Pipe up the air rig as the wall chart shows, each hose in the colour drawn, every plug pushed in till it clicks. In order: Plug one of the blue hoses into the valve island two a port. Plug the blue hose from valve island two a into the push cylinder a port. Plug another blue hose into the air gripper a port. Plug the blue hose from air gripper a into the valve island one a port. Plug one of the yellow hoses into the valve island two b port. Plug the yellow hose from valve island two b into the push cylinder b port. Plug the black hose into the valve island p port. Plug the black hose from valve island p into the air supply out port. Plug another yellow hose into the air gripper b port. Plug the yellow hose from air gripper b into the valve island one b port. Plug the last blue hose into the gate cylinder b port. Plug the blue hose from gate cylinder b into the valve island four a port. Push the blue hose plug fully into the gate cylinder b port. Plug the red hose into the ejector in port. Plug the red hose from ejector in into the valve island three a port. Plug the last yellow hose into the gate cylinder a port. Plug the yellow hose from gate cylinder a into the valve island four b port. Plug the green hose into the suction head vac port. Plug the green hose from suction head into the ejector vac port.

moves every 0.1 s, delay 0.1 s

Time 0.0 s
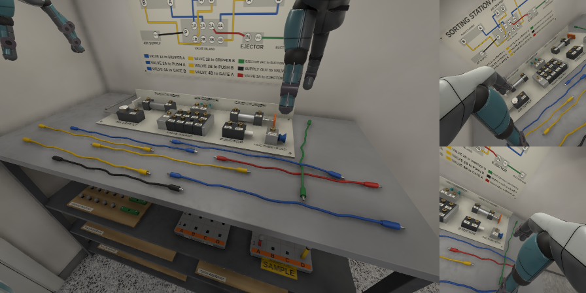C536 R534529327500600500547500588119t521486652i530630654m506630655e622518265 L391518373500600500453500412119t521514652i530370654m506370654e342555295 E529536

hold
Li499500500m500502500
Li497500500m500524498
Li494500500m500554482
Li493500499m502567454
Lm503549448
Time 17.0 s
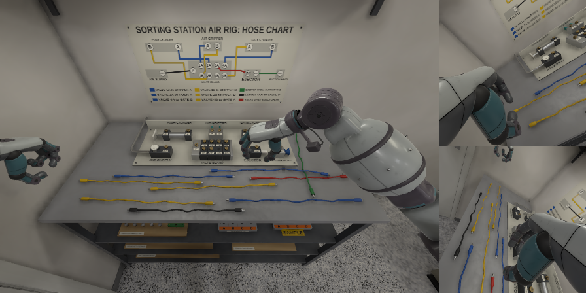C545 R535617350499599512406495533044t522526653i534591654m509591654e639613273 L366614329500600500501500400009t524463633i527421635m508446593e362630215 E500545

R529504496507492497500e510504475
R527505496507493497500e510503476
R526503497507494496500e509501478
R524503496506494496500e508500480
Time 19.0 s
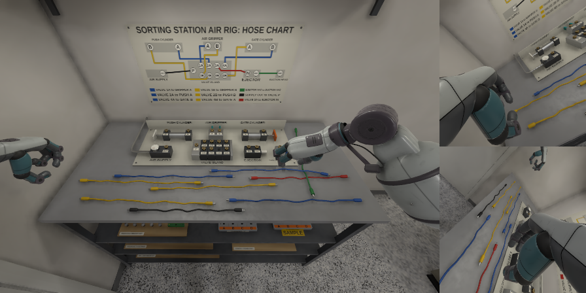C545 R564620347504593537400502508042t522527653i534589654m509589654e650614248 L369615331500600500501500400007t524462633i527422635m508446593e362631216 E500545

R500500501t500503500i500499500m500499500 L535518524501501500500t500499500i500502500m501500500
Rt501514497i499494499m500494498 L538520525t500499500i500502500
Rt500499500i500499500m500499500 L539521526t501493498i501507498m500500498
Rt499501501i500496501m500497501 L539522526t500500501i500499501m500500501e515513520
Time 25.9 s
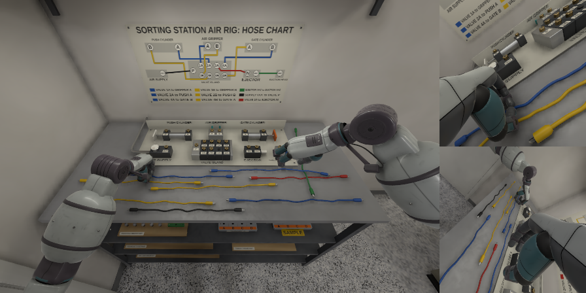C545 R564620347504593537400501508044t521526653i534591654m509591654e649614248 L420669365500600505495505400000t524454634i528435636m509446586e388650231 E500545

L506464497498500493500m500500496
L507468496496500488500m500500497
L507471497495500484500m500499497
L508471497495500482500
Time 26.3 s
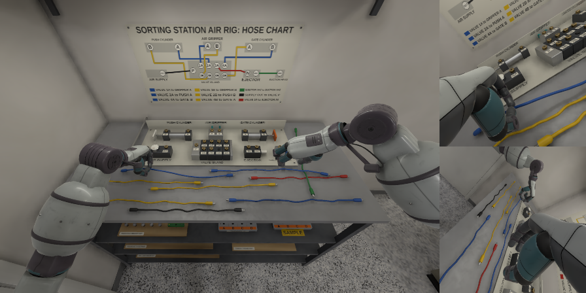C545 R564620347504593537400501508044t521526653i534591654m509591654e649614248 L423654364509600503496504400000t524453634i528435636m509446581e386648236 E500545

L510467496495500481500m500498499
L512465495495500481500m500499499
L512466495494501481500
L512466496494501481500e512503517
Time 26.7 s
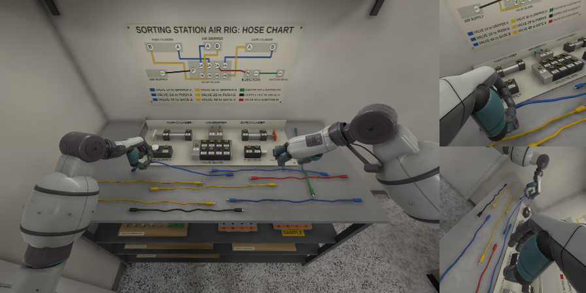C545 R564620347504593537400501508044t521526653i534591654m509591654e649614248 L428641362535594497496499400000t524453634i528435636m509444579e388648241 E500545

L512467496495500481500
L513467495495500481500
L513467495494500482500
L513466495494500481500
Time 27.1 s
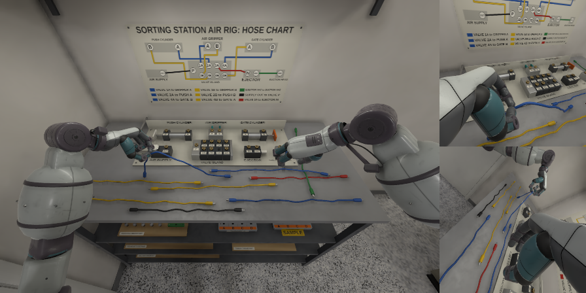C545 R564620347504593537400501508044t521526653i534591654m509591654e649614248 L434627360559581491495493400000t524453634i528435636m509444578e393650247 E500545

L512467495495500481500
L513471495495501481500e520506512
L515473495495501482500e522507511
L523473492496500485500e523507509
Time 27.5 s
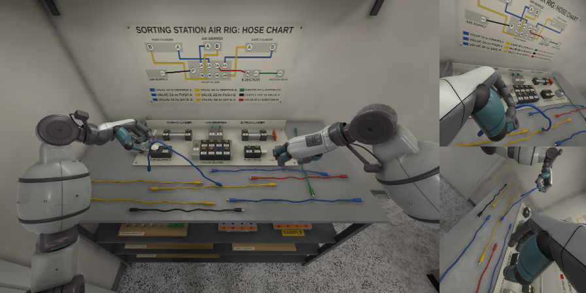C545 R564620347504593537400501508044t521526653i534591654m509591654e649614248 L440612358578562486492488401000t524453634i528435636m509444578e399651253 E500545

R498501501 L531471489497500488500
R489506504 L539472485498500491500
R479512509 L544475484497500491500
R469517514 L546478486497500491500e531509505
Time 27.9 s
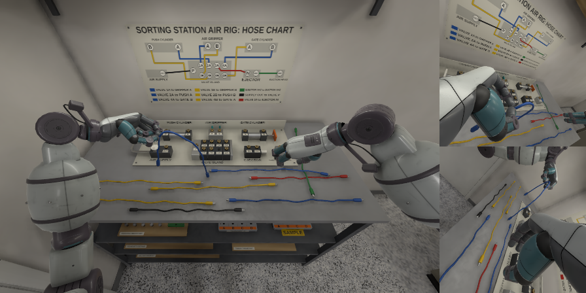C545 R562621348504593537400501508044t521526653i534591654m509590654e648615250 L453600353587546484489485402000t524453634i528435636m509444578e408654256 E500545

R463519516 L543482492498501490500e533508506
R460522517 L529499511498501493500e526505507
R460521516 L512516530499500496500e515501509
R462519515 L499525539e508499509
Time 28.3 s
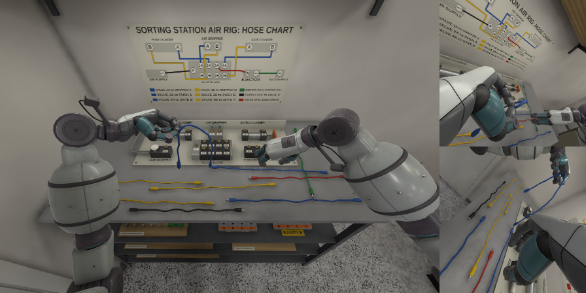C545 R548629354504593536400502508044t521526653i534591654m509591654e638623259 L470593351592535482487483402000t524453634i528435636m509444578e419657259 E500545

R467517514 L493526537e503498508
R473513512 L492521530e501497507
R480512508 L494517522e500497505
R489507503 L497510512e500499503
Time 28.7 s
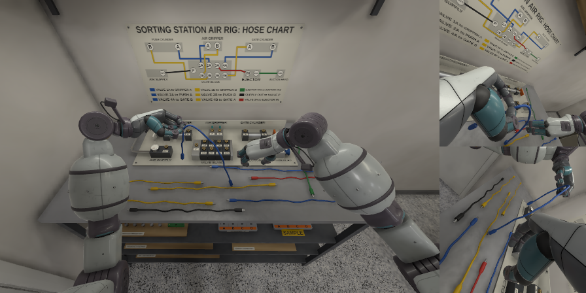C545 R534636360505593536400502508044t521526653i534591654m509591654e627630267 L469603365592533481486483402000t524453634i528435636m509444578e422656262 E500545

R497502501 Le500500501
L499501500
R500499500
hold
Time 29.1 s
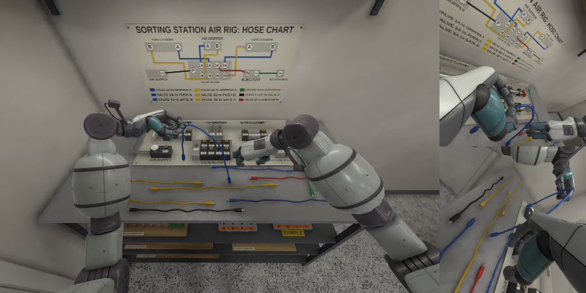C545 R531638361504593537400502508044t521526653i534591654m509591654e625631268 L468605368592534482487483402000t524453634i528435636m509444578e422656263 E500545

hold
hold
hold
hold
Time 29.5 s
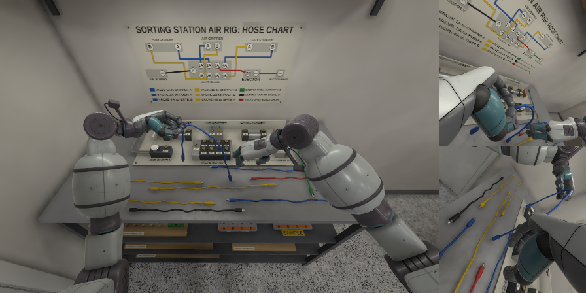C545 R531638361504593537400502508044t521526653i534591654m509591654e625631268 L468605368592534482487483402000t524453634i528435636m509444578e422656263 E500545

hold
hold
hold
hold
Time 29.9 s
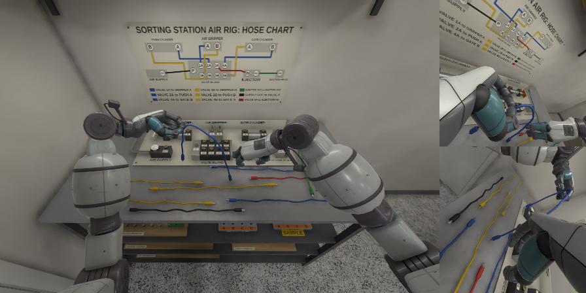C545 R531638361504593537400501508044t521526653i534591654m509591654e625631268 L468605368592534482487483402000t524453634i528435636m509444578e422656263 E500545

hold
hold
hold
R496503489502499498500
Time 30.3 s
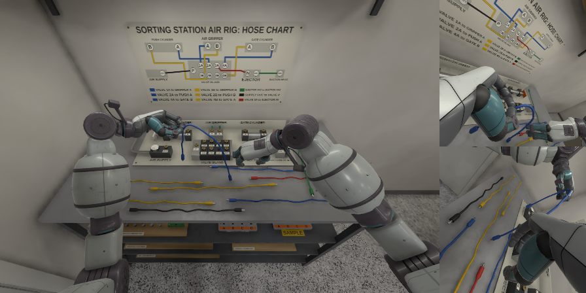C545 R531638361504593537400501508044t521526653i534591654m509591654e625631268 L468605368592534482487483402000t524453634i528435636m509444578e422656263 E500545

R491505478503498496500
R487508469505496495500 L499500500
R485509467505496495500
R480512470505496495500 L500500500
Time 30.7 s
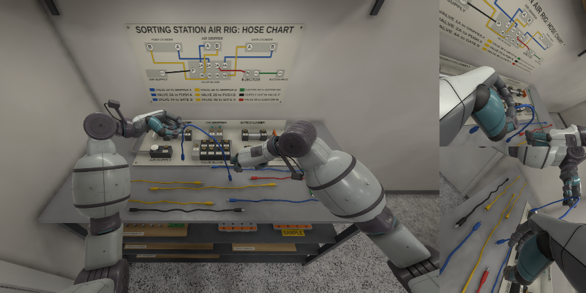C545 R528640354507591541400506505045t521526653i534591654m509591654e626632265 L468605368592534482487483402000t524453634i528435636m509444578e422656263 E500545

R475514478503497496500e486514493
R471518491502498498500
R472521504
R480524515
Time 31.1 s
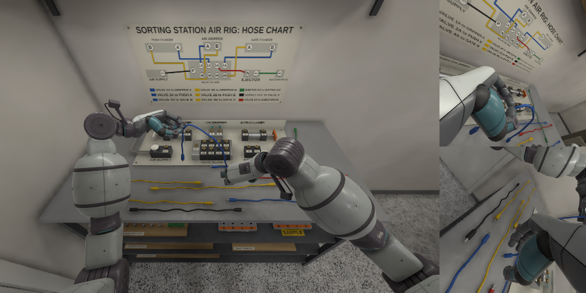C545 R519645345510588546401511501045t521526653i534591654m509591654e621637262 L468605369592534482487483402000t524453634i528435636m509444578e422656264 E500545

R488524523
R495521524
R499518522
R500513518
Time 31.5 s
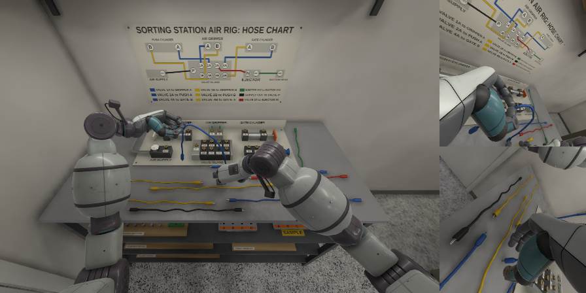C545 R513655353511588546401511501045t521526653i534591654m509591654e614641265 L468606369592534482487483402000t524453634i528435636m509444578e422656263 E500545

R500511513
hold
R500502502
hold
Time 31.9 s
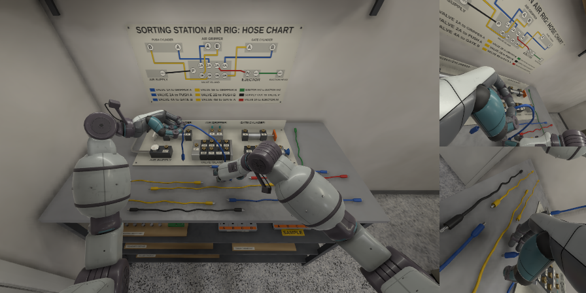C545 R513660358510588546401511501045t521526653i534591654m509591654e613641266 L468606369592534482487483402000t524453634i528435636m509444578e422656263 E500545

R500500500
hold
hold
hold
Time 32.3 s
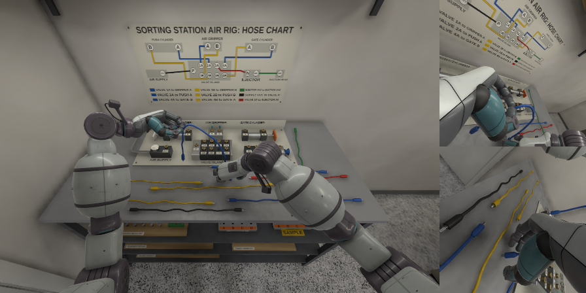C545 R513660359510588546401511501045t521526653i534591654m509591654e613641266 L468605369592534482487483402000t524453634i528435636m509444578e422656263 E500545

hold
hold
R500500500499500501500t500502500i500499500
Rt500505500i500496500m500496500
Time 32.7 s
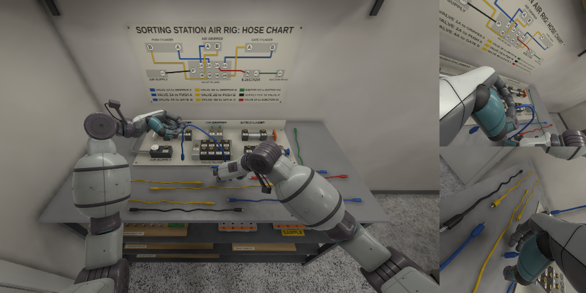C545 R513660359510588546401511501045t521526653i534591654m509591654e613641266 L468605369592534482487483402000t524453634i528435636m509444578e422656263 E500545

R500500500500500501500
Rt500504500i500496500m500496500
Rt500503500i500496500m500496500
Rt500503500i500496500m500496500
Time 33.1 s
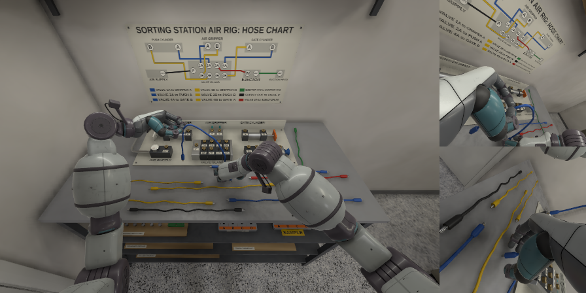C545 R513660359509589546400510501036t521530653i534587654m509587654e613641266 L468605369592534482487483402000t524453634i528435636m509444578e422656263 E500545

Rt500503500i500496500m500496500
Rt500503500i500496500m500496500
Rt500504500i500496500m500496500
Ri500496500m500496500
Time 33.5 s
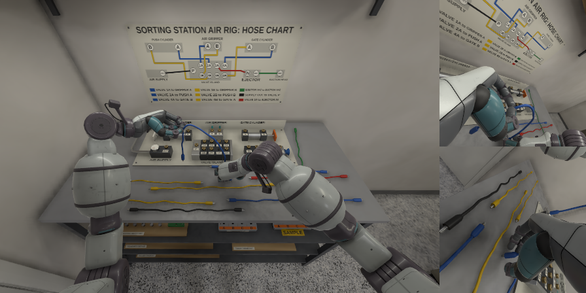C545 R513660359509588546400510501028t521534653i534582654m509582654e613641266 L468605369592534482487483402000t524453634i528435636m509444578e422656263 E500545

Rt500504500i500496500m500496500
Rt500504500i500496500m500496500
Rt500504500i500496500m500496500
Rt500504500i500495500m500496500
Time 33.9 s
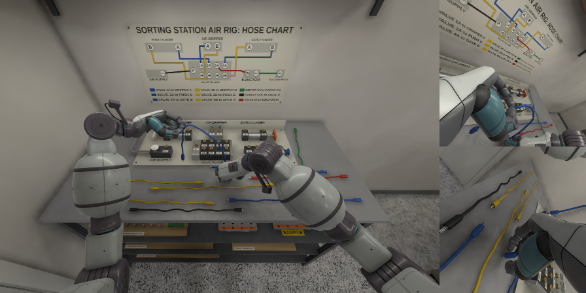C545 R513660359509588546400510501018t521538653i534577654m509577654e613641266 L468605369592534482487483402000t524453634i528435636m509444578e422656263 E500545

Rt500504500i500495500m500496500
Rt500504500i500495500m500496500
Rt500504500i500495500m500496500
Rt500504500i500495500m500496500
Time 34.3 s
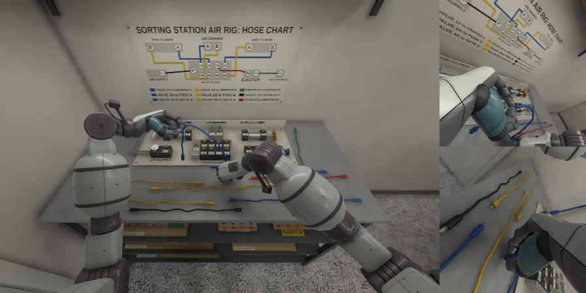C545 R513660359509588546400510501009t522543653i534571655m509572654e613641266 L468605369592534482487483402000t524453634i528435636m509444578e422656263 E500545

Rt500501500i499499500m501500500
Rt501509497i499497498m500497498
Rt502518494i498493497m499493496
Rt502523491i498489496m499490495
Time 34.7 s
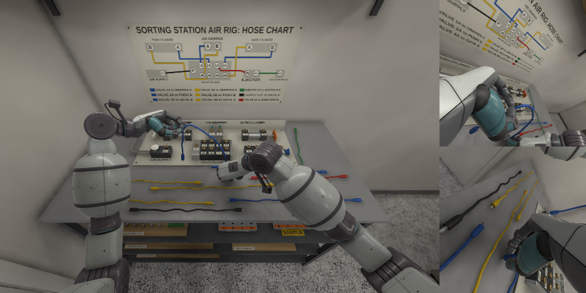C545 R513660359509588546400510501006t522544653i534569655m509571654e613641266 L468605369592534482487483402000t524453634i528435636m509444578e422656263 E500545

Rt502521492
Ri497488495m500489495
Ri497489496
Rm499489495
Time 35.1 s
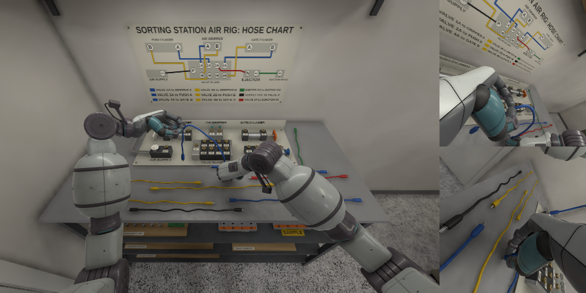C545 R513660359509588546400510501002t522547652i534568654m509570654e613641266 L468605369592534482487483402000t524453634i528435636m509444578e422656263 E500545

Ri498490496
hold
hold
R499485502
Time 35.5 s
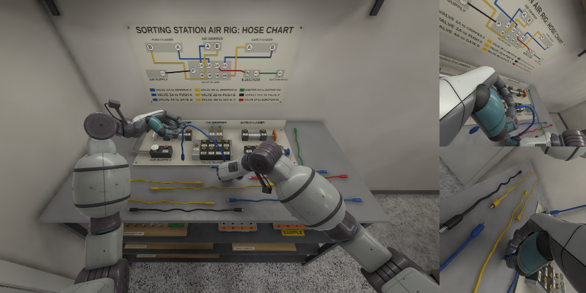C545 R513660359509588546400510501001t522547652i534568654m508570654e613641266 L468605369592534482487483402000t524453634i528435636m509444578e422656263 E500545

R498469504
R497456508e493491525
R495454511499500500500e490490529 L499501501
R489457520498500503500e484490534 L495503504503503498500
